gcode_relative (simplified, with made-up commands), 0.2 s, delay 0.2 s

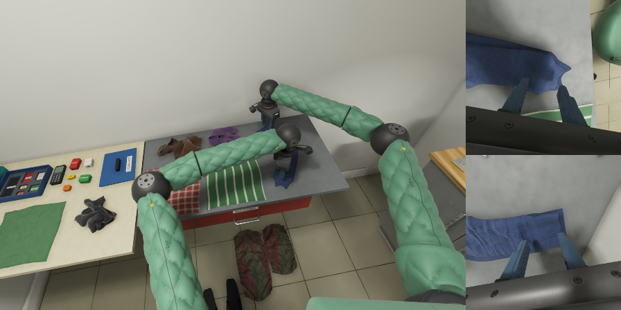R 980 -217 822, 1 0 -100, 94 35 1, 47. L 689 -173 821, 0 0 -100, -82 57 0, 47. Base. Camera 145 148 1645, 64 -13 -75, -28 -96 -7

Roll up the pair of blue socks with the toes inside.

T1 G91 G1 X-18.5 Y-19.4 Z14.3 A6.4 B-0.7 C-3.1 S51.3
T2 G91 G1 X2.1 Y-2.6 Z-2.7
M100 (base) 0.1 0.0 0.1
